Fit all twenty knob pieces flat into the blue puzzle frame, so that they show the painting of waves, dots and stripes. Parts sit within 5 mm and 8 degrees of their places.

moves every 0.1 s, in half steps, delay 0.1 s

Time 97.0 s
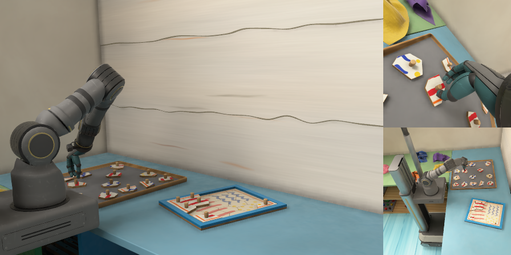C510 R390609645500600500431500572026t512520604i517558605m504559605e439522567

R502500499
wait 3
R500508500
R500518500
R500524500
R502524499
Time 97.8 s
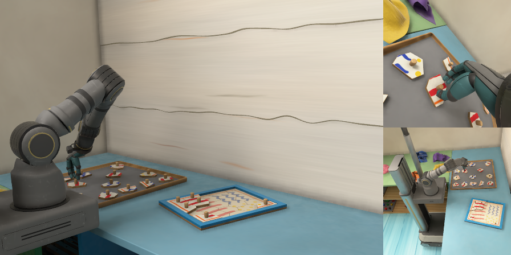C510 R389611645500600500431500572026t512520604i517558605m504559605e439523569

R502516499
R502508499
hold
hold
hold
Rt501506500i500494500m500494500
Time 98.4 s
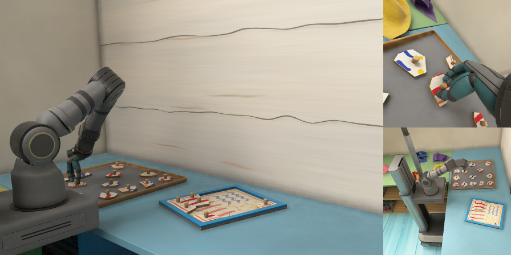C510 R389614645500600500431500572026t512520604i517558605m504559605e439524569

Rt501511500i501493500m500492500
Rm500492500
Ri500493500m500493500
hold
hold
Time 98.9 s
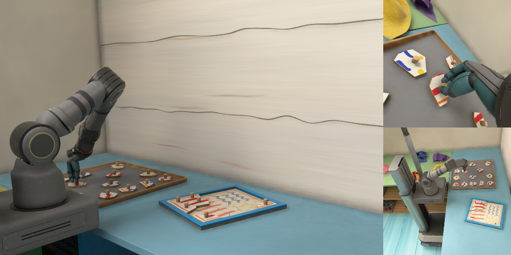C510 R389614645500600500431500572007t513530605i518549606m503550606e439524569

Rt500502500m500496499
Rt500503500i500498499m500495498
Rt499505499m500495497
Rt499506499m500495497
Rt499507498i500498499m500496497
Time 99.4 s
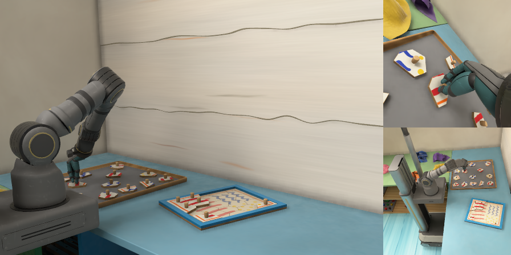C510 R389614645500600500431500572005t513530605i518548605m503547605e439524569

Rt499508497
hold
hold
hold
hold
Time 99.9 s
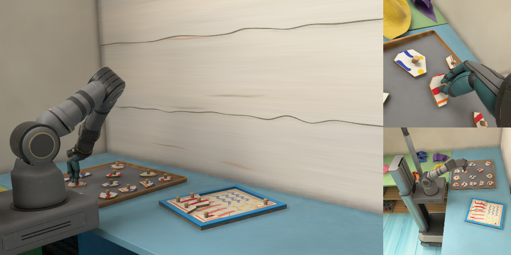C510 R389614645500600500431500572004t513531604i518548605m503548605e439524569

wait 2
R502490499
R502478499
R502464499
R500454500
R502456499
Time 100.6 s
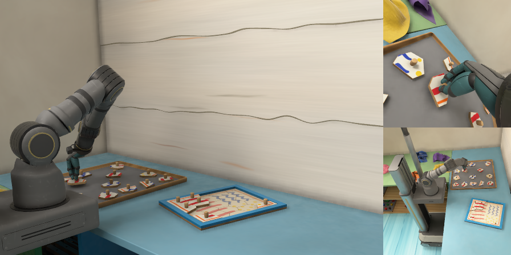C510 R390609645500600500431500572004t513531604i518548605m503548604e439521568

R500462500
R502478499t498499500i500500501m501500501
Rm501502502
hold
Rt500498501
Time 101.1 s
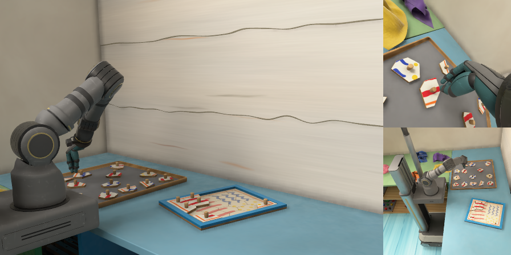C510 R389604645500600500431500572004t511531604i518548606m504548606e439519566

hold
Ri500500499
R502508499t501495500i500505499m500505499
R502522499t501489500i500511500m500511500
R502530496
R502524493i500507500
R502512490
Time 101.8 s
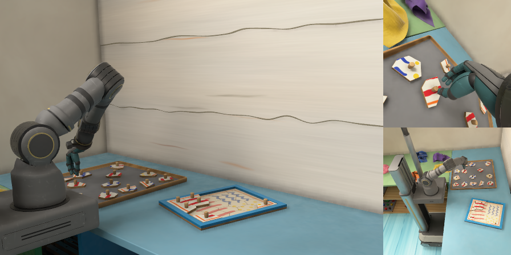C510 R389608645500600500431500572023t512522605i518557606m504558606e439521567

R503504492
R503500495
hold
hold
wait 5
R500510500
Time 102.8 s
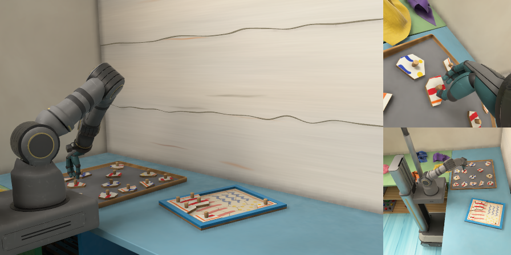C510 R390609643500600500431500572026t512520605i518559605m504559606e439521567

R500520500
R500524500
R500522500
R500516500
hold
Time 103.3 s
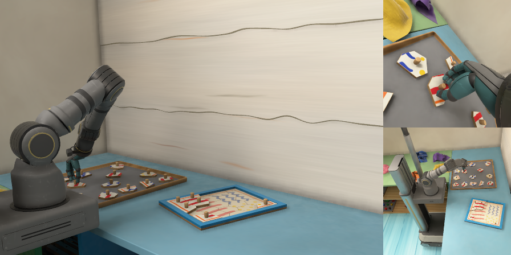C510 R389613644500600500431500572026t512520605i518559605m504559606e439523569

R502502499
hold
hold
Rt501511500i500493500m499492500
hold
Rm500492500
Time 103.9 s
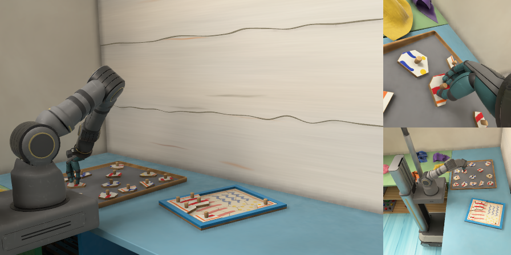C510 R389614644500600500431500572015t513526605i518554605m503554606e439523569

Ri500494500m500494499
hold
Rm500496499
Rm501495499
Rt499503499m501495499
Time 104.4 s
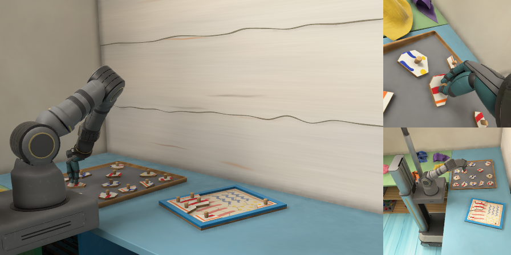C510 R389614644500600500431500572006t514529605i518549605m504548606e439523569

Rt499504499m501494499
Rt499505498m500495498
Rt499506498
hold
hold
hold
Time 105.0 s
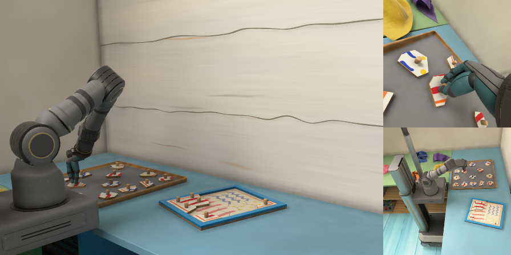C510 R389614644500600500431500572005t514530605i518549605m503547606e439523569

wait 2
R502498499
R502490499
R502478499
R500464500
R500454500
R502456499
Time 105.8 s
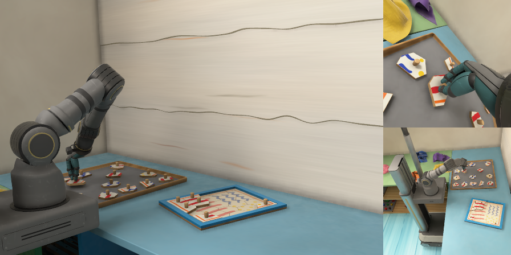C510 R389609644500600500431500572005t514530605i518549605m503547606e439521567

R502464499
R502478499
hold
hold
hold
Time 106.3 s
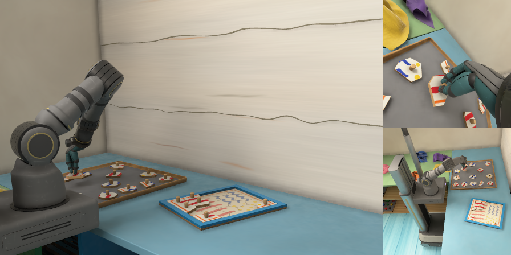C510 R389604643500600500431500572005t514530605i518549605m503547606e439519565

R509498495
R520498490500502500500
R550498475501508502500
R580498461501514502500
R611498445500520500500
R632498435500524500500
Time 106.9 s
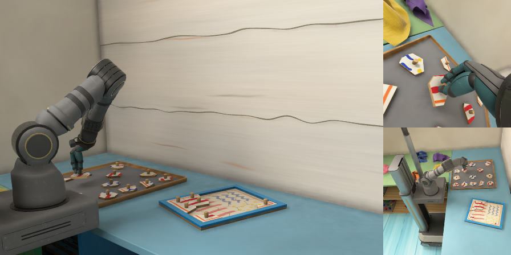C510 R398604639500600500435500576005t514530605i518549605m503547606e444517556

R641500427500524500500
R644500424500526500500
R644500424500526500500
R642498423500526500500
R641500421500526500500e521520388
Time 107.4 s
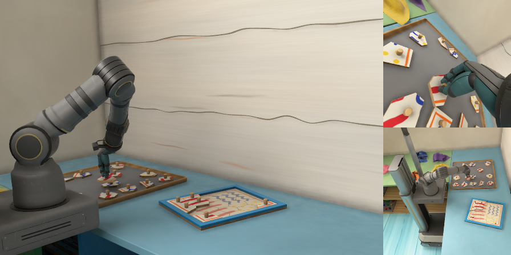C510 R428604623500600501450499587005t514530604i518549605m503547606e452517532

R641500418502526499500
R640500417502526499500
R639500415500526497500
R637500414499526498500
R635500414500526500500
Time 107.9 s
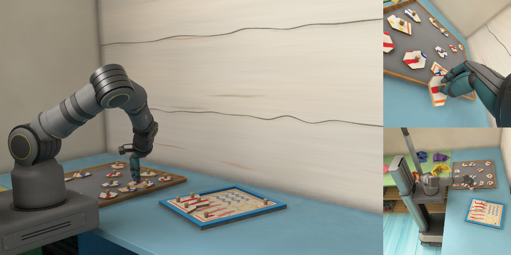C510 R457604605501600502468498595005t514530604i518549605m503547606e452522511

R635500411500526500500
R633498409500526500500
R631498406499528498500
R629500405500528497500
R629500405500526497500e495534461
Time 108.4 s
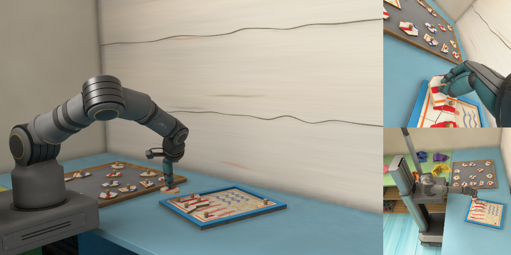C510 R482604587501600502484498599005t514530604i518549605m503547606e451527500

R627500405502526499500
R619502409500524500500
R609504418499522498500
R589510432499518498500
R567512449499514498500
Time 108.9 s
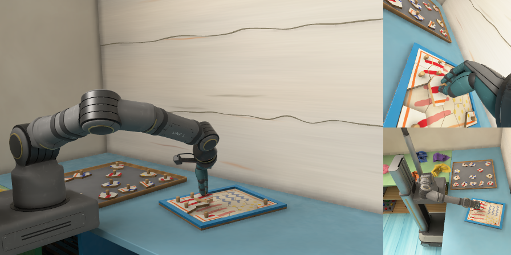C510 R510604566502600502504498600005t514530604i518549605m503547606e451535494

R542510469
R522508483500506500500
R510504494
hold
hold
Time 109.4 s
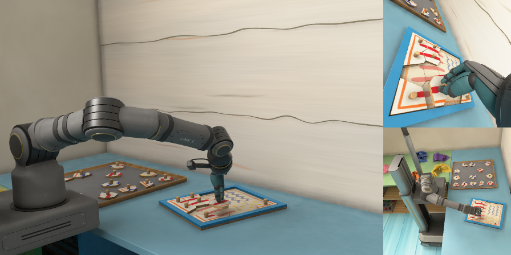C510 R517606560502600502510498599005t514530604i518549605m503547606e452538494

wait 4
R498500501
hold
hold
hold
R501510502
R501520502500498500500
R501526502
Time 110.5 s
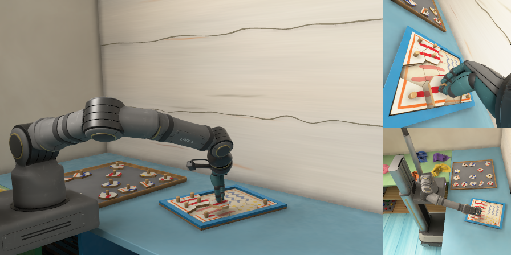C510 R517607560502600502510498599005t514530604i518549605m503547606e452538494

R500524500
R498520501
R498518501
R499514498
R499508496
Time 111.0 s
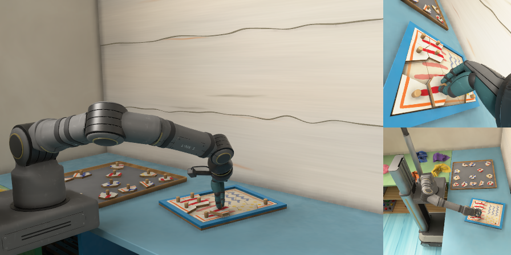C510 R517612560502600502509498600005t514530604i518549605m503547606e453541495

R499504496
R499504496
R500506497
R500506497
R500504500
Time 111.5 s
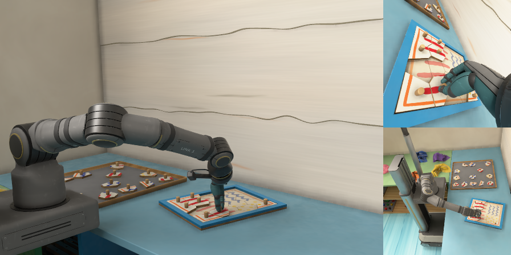C510 R517614559502600502509497600005t514530604i518549605m503547606e453541494

hold
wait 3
Rt497487499i500507500m500507499
Rt498488499i499507500
Rt499487499m501507499
Rt499492500i500507500m500509500
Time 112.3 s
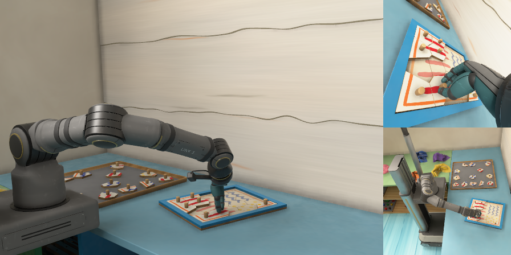C510 R517614559502600502509498600019t512521604i518554605m503552605e453542494

Rt499498501m500507501
Rt499501501
hold
Rt500502500
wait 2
R500486500t502501500i500499500m500499500
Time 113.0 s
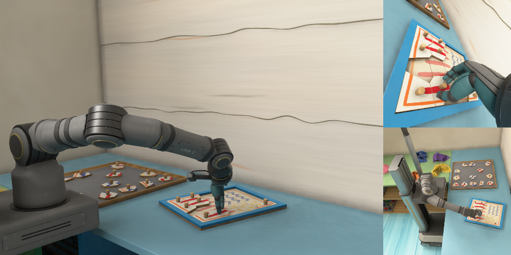C510 R517614559502600502509498600029t511519604i518560605m504560605e453542494

R500470500
R497458503
R492456507
R473468524500496500500
R448480543500492500500e489476496
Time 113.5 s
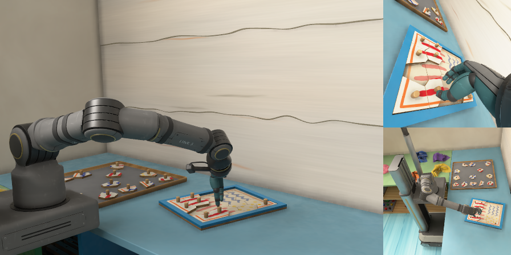C510 R515607560502600502509498600027t513519604i518559605m504559605e451537494

R419492568500488500500e490474501
R395496587498484501500e491468508
R380498597498482501500
R373498601498480501500
R370500601498480501500
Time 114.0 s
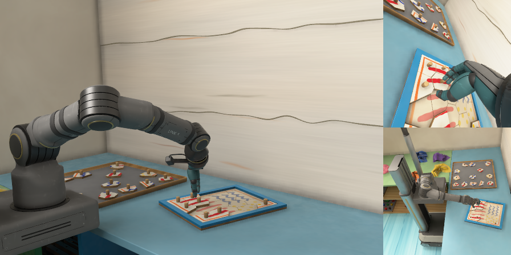C510 R495606578502600501498499600027t513519604i518559605m504559605e450530497

R370500601498480501500
R369500599498482501500
R369500599498482501500
R368500598498482501500
R369498596498480501500
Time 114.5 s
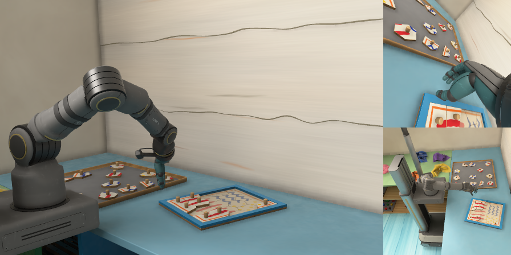C510 R467606600502600500484500599027t513519604i518559605m504559605e451520511

R368498595498480501500
R366498593498480501500
R365498592497480500500
R364498590497482500500
R364498588500482500500
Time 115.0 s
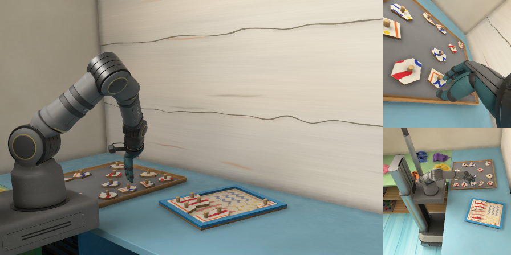C510 R439606620502600498470503595027t513519604i518559605m504559605e448513533

R363498586500482500500
R361498585500480500500
R358498584498480501500
R358500584500480503500
R357500583501480502500
